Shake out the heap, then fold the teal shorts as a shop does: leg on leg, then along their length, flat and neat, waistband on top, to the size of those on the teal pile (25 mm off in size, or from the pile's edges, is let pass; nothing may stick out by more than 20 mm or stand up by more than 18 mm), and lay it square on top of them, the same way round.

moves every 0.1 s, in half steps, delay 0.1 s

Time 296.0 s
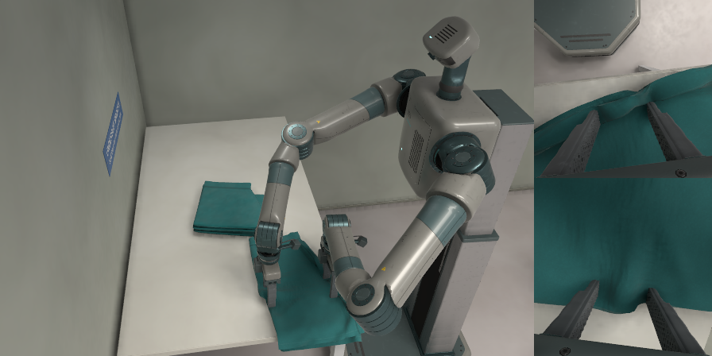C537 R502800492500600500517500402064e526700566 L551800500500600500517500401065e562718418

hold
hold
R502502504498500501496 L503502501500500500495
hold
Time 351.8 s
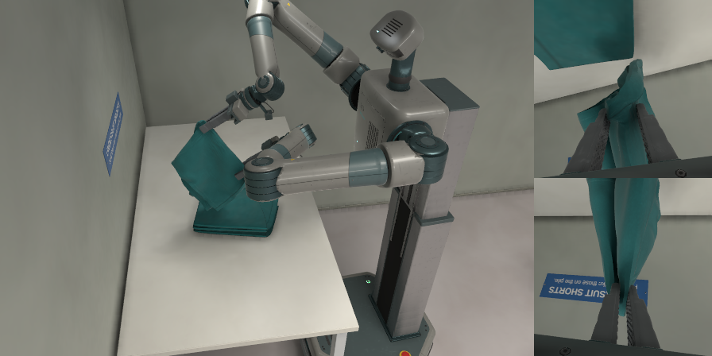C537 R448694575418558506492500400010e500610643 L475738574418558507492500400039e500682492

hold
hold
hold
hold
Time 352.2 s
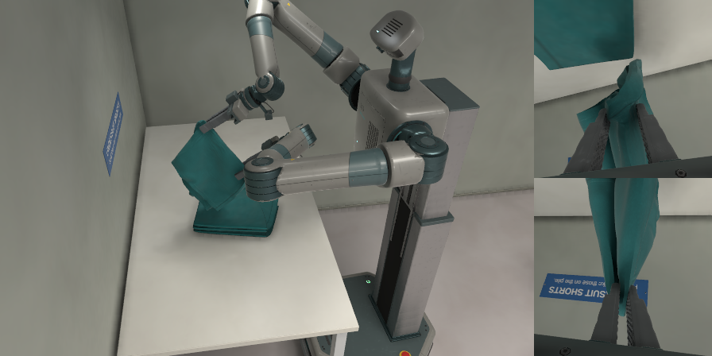C537 R448694575418558506492500400010e500610643 L475738574418558507492500400039e500682492

hold
hold
hold
hold
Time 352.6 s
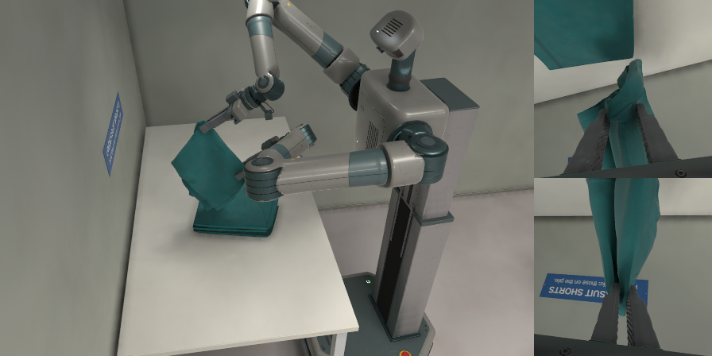C537 R448694575418558506492500400010e500610643 L475738574418558507492500400039e500682492

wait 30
L504498498500500500490
L504498498500500500490
L504498498500500500495
hold
hold
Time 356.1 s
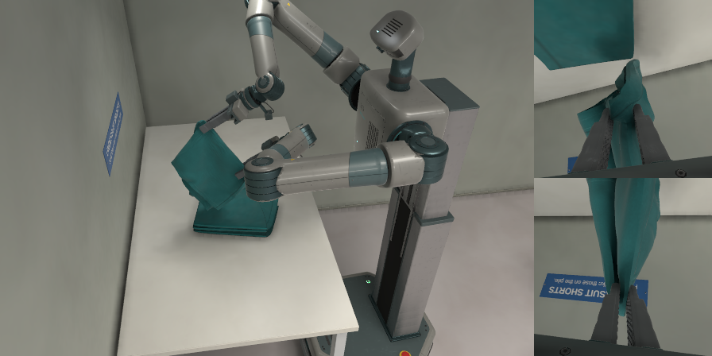C537 R448694575418558506492500400010e500610643 L475738574419558507492500400027e500682492

hold
L504498498501500502490
hold
L504498498500500500497
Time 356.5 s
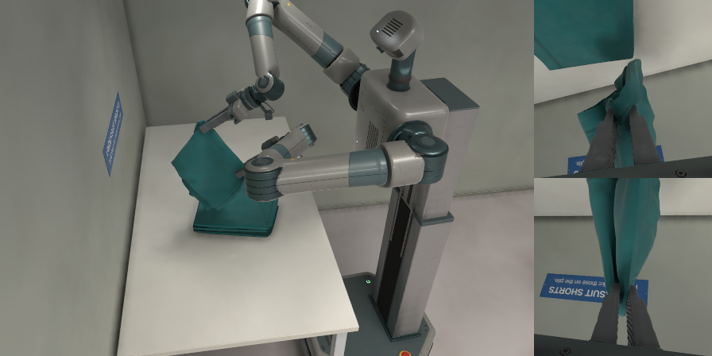C537 R448694575418558506492500400010e500610643 L475738574418558507492500400017e500682492

hold
L502496499500500500493
L502498499500500500493
L502498499500500500495
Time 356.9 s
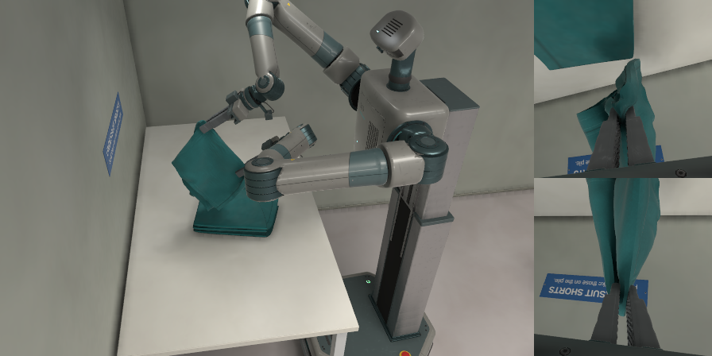C537 R448694575419558506492500400010e500610643 L475738573418558507492500400009e500682492

L504498498500500500495
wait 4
L504498498
hold
hold
L504498498
R503500505501500497500 L509496504500500496500
R500508518502502487500 L516492517502502487500e499488503
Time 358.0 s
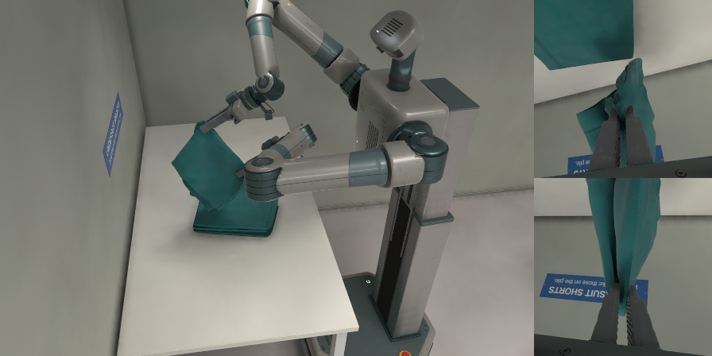C537 R448694575419558506492500400010e500610643 L475738573418558507492500400008e500682492

R498512530503504480500 L523486531502504478500
R496516539504506473500 L527482538504506473500
R497516540503506471500 L530482539505506472500
R496518539503506471500 L531484538505506472500
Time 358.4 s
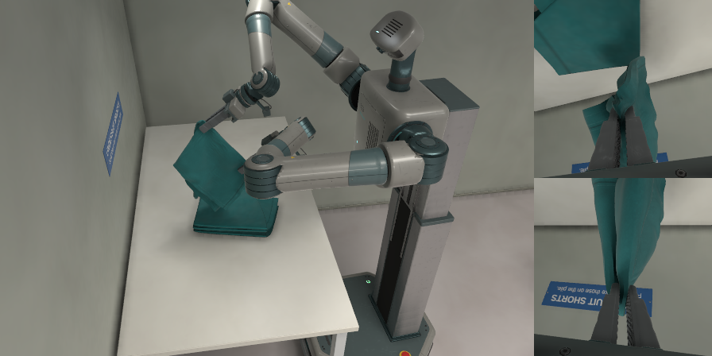C537 R448696580424565509490502400010e501611648 L478736577425565508490502400008e500680494

R496518539503506471500 L531482536505506472500
R497518538505504472500e502510529 L531482538505506470500
R498516539505504472500e501510527 L530482539505506470500
R498516539505506472500e499512523 L530482539505506470500
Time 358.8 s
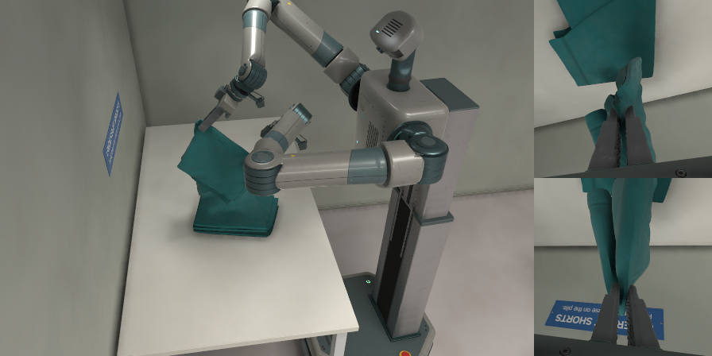C537 R446700587438577513488506401010e502613655 L483733584438578513488506401008e500679496

R498516539503506471500e492526527 L531482538504506473500
R497516538503506471500e485540531 L531480538505506472500
R497516538505506472500e479546529 L530480539505506472500
R498520539507504471500e481540519 L523480540507504471500
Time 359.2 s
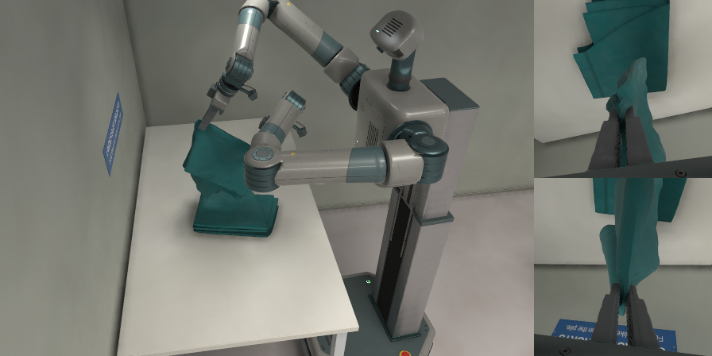C537 R445703593450585516486510401010e502616659 L487731590450585516486510402008e499678498

R500522538508504473500 L519480540507504471500
R503522539508502473500 L518480538508502473500
R503522539508502473500 L518478538508502473500
R503522539508502473500 L516478539508502473500
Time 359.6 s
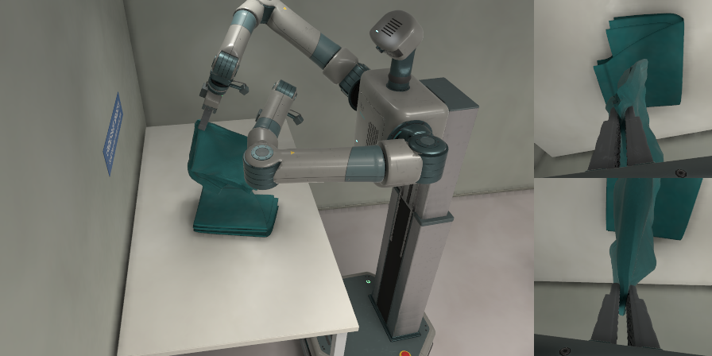C537 R445707600465592520486516402010e499622662 L490728597465592520486516402008e499678501

R502522538508502473500 L515478540508502473500
R502522538508502473500 L515476540510502472500
R502522538508502473500 L516476539510502472500
R503520539508504473500 L516476539510502472500
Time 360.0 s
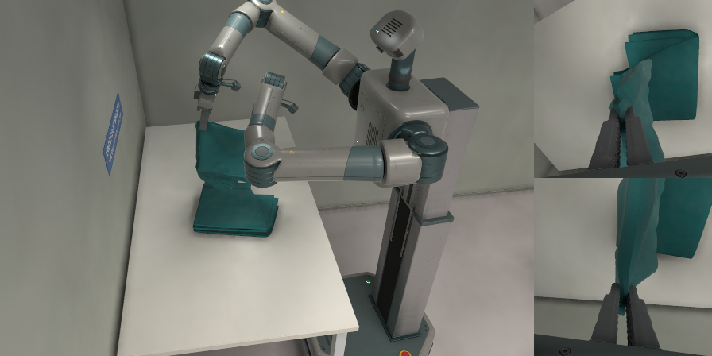C537 R444711606480595524488522403010e497626663 L492725604480595524488522403008e499680505

R503520539508504473500 L517476541508504473500
R503520539508502473500 L517476541508504473500
R503520544510502476500 L515482544510502476500
R506520554514502484500e484534504 L513496554515500485500
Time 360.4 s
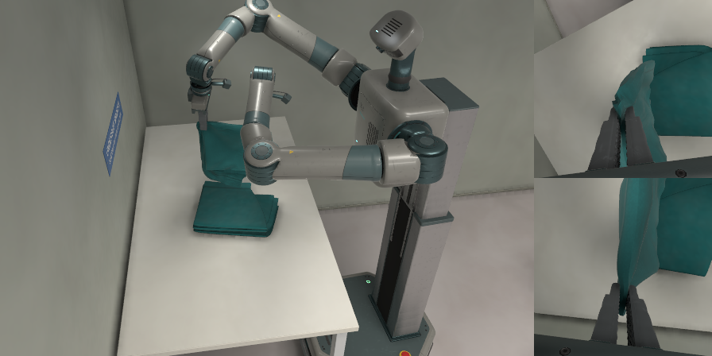C537 R444715614498596529491529405010e494631662 L494721611498596529491529405008e500682512

R508520562516502492500e490534515 L512508564517500493500
R509520568519500497500 L512516569519500497500
R508518570520500499500 L511520571520500499500
R510518570520500499500 L511520571520500499500
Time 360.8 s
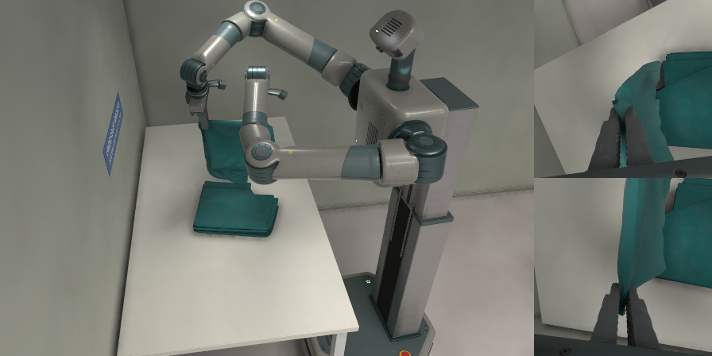C537 R445719623503593536492536407010e493634664 L495722620503593536492536407008e500685516

R510518570520500499500 L509518572520500499500
R508520570520500499500 L509518572520500499500
R508516557516500500500 L509514559518500500500
R506508537 L506508537
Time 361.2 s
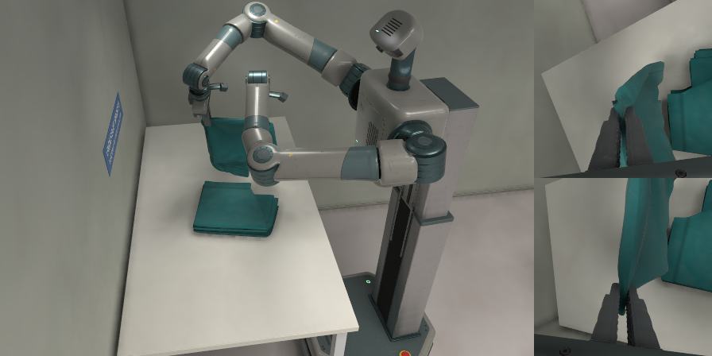C537 R446723635504589546493546411010e494637668 L496726632504589546493546411008e502692521

hold
hold
R504496498502500499500
hold
